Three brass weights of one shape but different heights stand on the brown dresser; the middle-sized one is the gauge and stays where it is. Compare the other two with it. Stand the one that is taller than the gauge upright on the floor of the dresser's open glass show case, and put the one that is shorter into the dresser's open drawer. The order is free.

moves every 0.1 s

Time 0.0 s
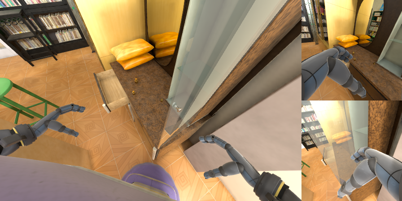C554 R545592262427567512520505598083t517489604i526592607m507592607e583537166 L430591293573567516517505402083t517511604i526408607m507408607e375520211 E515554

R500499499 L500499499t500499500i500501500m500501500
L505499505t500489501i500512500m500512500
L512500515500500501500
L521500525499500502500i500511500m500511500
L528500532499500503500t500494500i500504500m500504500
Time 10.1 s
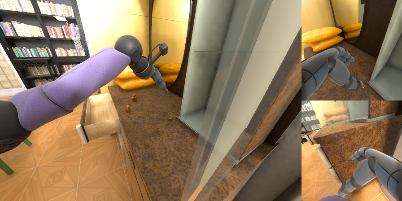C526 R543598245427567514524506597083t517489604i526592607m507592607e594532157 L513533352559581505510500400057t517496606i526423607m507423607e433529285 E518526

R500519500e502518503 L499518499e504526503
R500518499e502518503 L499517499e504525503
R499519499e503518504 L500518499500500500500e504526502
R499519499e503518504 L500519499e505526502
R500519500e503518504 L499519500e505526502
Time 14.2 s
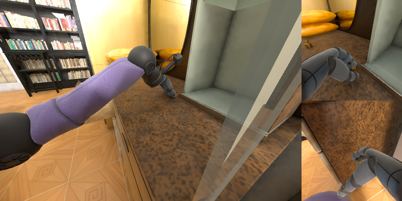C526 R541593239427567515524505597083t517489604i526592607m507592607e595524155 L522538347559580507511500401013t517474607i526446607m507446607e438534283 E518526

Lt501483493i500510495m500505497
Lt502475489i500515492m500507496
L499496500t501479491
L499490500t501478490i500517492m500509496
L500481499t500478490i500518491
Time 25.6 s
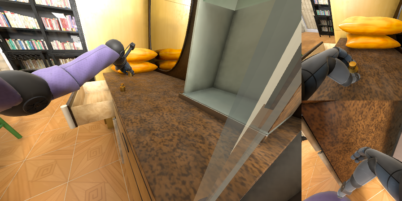C526 R541593239427567515524505597083t517489604i526592607m507592607e595524154 L469528402546573550574500433022t519479605i526442606m507442606e434519299 E518526

L507496488500504500500
L516494476500507500500t498473490
L522494467500510500500
L527493462500512500500
L529493459500513500500
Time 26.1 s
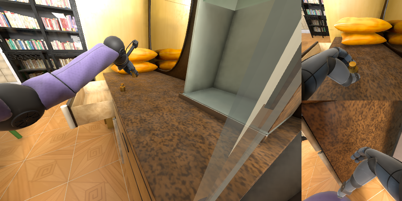C526 R541593239427567515524505597083t517489604i526592607m507592607e595524154 L479526389552573543564500423022t519479605i526442606m507442606e432525293 E518526

L531493458500513499500t497473490e496511488
L531494458500513499500e497509490
L531494459500513500500e500508491
L532494459500514500500
L532494459500513500500
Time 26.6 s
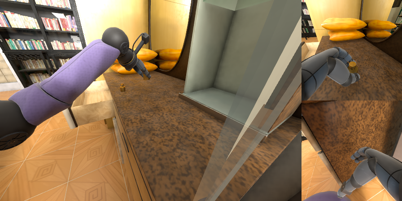C526 R541593239427567515524505597083t517489604i526592607m507592607e595524154 L496523367562573529543500410022t518479605i526442606m507442606e431530287 E518526

L532494459500513500500
L532495460500512500500
L533496461500512500500e510504496
L534497461499512500500e512503497
L536496463499512499500e514501498
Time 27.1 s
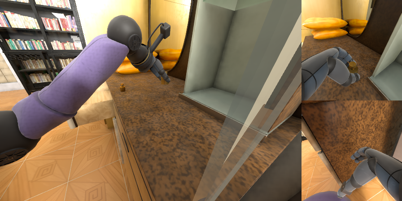C526 R541593239427567515524505597083t517489604i526592607m507592607e595524154 L515522345566573514521500402022t518479605i526442606m507442606e436534284 E518526

L538496464500512499500t496473490e511496505
L540497467500511500500e510490512
L541498472500510500500e512484519
L544499480500509500500e519483518
L546501488500507500500e529487510
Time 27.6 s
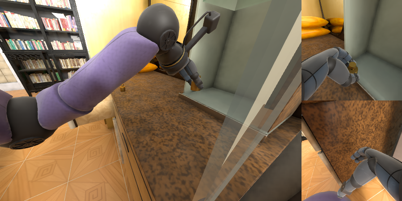C526 R541593239427567515524505597083t517489604i526592607m507592607e595524155 L538522328568573501501500400023t517480605i526442606m507442606e444528290 E518526

L544501496500505500500e533490503
L539502503e531490501
L531505505500501499500
L524508504500501499500
L514512503
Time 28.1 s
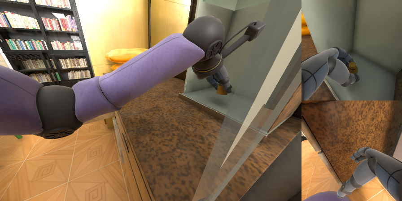C526 R541593239427567515524505597083t517489604i526592607m507592607e595524154 L559525329568573497496500400023t517480605i526442606m507442606e459524290 E518526

L505514501
L500513500
L499511500
L499508500
L498506499
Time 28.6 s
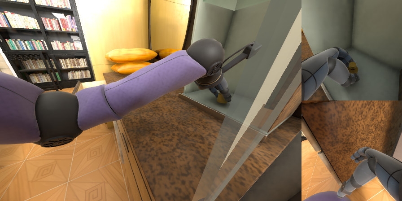C526 R541593239427567515524505597083t517489604i526592607m507592607e595524154 L560533330568573497496500400023t517480605i526442606m507442606e459526288 E518526

L498502499
hold
hold
L499499500t498486496i500511496m500506498
Lt499500500i500499500m500499500
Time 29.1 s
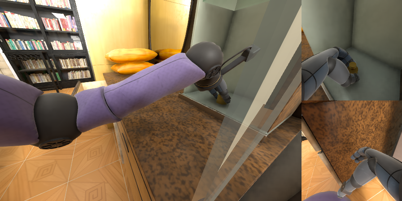C526 R541593239427567515524505597083t517489604i526592607m507592607e595524155 L560534330568573497496500400023t517480605i526442606m507442606e459526288 E518526

L499498499t500502500i500498500m500498500
Lt500503500i500496500m500496500
Lt500508500i500491500m500490500
Lt500509500m500489500
Lt500505500i500494500m500493500
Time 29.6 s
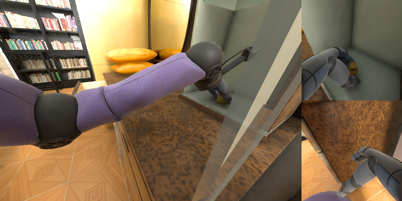C526 R541593239427567515524505597083t517489604i526592607m507592607e595524155 L560534329568573497496500400040t517488606i526433607m507433607e459526288 E518526

Lm500498500
Lt500499500
hold
L499498500
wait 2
L499498499
L494494499t500512500i500488500m500488500
L486487499t500521499i500477500m500478500
L475481497m500480500e480499508
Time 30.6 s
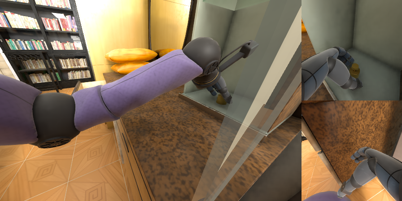C526 R541593239427567515524505597083t517489604i526592607m507592607e595524155 L558531329568573497496500400064t516499606i526420607m507420607e457526288 E518526

L464477495t500512498
L457476492
L453477490
L453478489e463501504
L455481489
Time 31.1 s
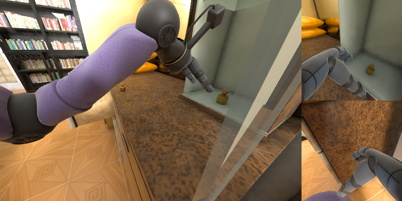C526 R541593239427567515524505597083t517489604i526592607m507592607e595524155 L535519325568573497496500400083t516511604i526408607m507408607e440527291 E518526

L460484490
L465486491
L471489492
L477491494
L485494496
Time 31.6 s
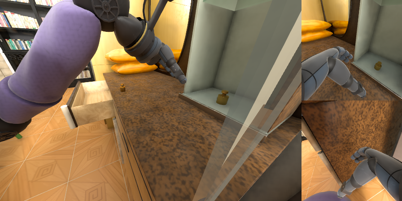C526 R541593239427567515524505597083t517489604i526592607m507592607e595524155 L517513321568573497496500400083t516511604i526408607m507408607e426527290 E518526

L493497498
hold
L500498499
hold
hold
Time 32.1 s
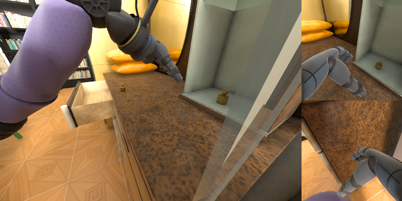C526 R541593239427567515524505597083t517489604i526592607m507592607e595524155 L516512320568573497495500400083t516511604i526408607m507408607e425527290 E518526

hold
hold
hold
hold
hold
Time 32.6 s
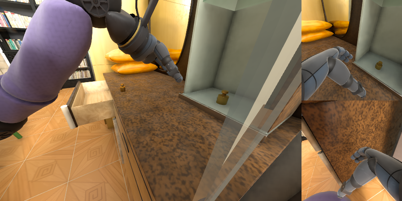C526 R541593239427567515524505597083t517489604i526592607m507592607e595524155 L516512320568573497495500400083t516511604i526408607m507408607e425527290 E518526

hold
hold
hold
hold
hold
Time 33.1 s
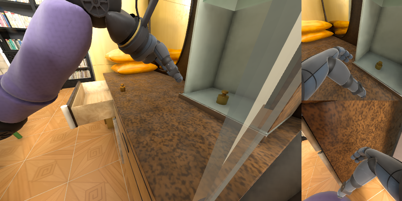C526 R541593239427567515524505597083t517489604i526592607m507592607e595524155 L516512320568573497495500400083t516511604i526408607m507408607e425527290 E518526

done
